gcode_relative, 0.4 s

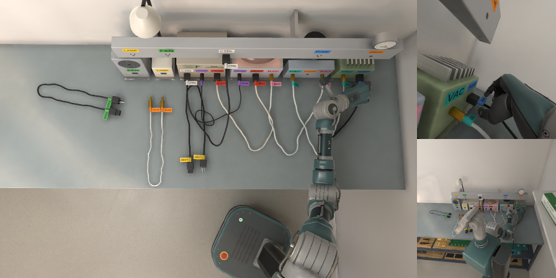R 19 -827 902, -21 -63 -75, -66 -47 59, 15, tips 15 25 124, 15 69 126, 7 43 71, -10 41 64, -22 39 58. Base. Camera 394 -218 2125, 6 -12 -99, -90 -44 0

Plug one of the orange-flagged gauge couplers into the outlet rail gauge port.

G91 G1 X-3.7 Y31.9 Z26.1 A-0.7 B-12.0 C4.1 S16.9
M100 (middle) 0.0 -1.1 2.2
M100 (ring) 0.1 -0.8 2.4
M100 (little) 1.0 -0.3 2.0
